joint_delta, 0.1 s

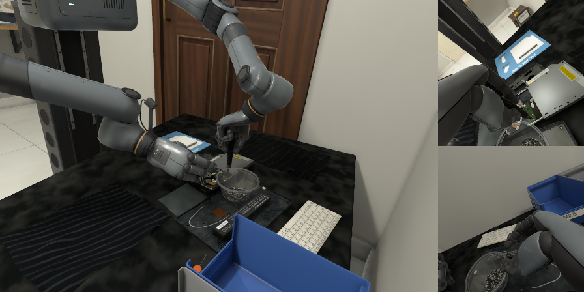R joints 36 48 -73 101 152 32 -17, 545 -19 634, 30 81 -50, 94 -35 1, 8, tips 17 29 123, 25 64 125, 6 44 75, -13 40 67. L joints 62 25 -76 56 101 -97 -138, 524 128 619, -1 -2 -100, 100 4 -1, 8, tips 17 -34 123, 25 -58 124, 6 -59 124, -14 -43 56. Torso joints 526. Base. Camera 883 -468 960, -50 74 -44, 81 59 7

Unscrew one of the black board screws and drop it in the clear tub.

R500500500500500500500501t501500500i500500500m500500499r500500500 L498499500499499502500492t506463482i498520490m500518489r500500500 B500500500
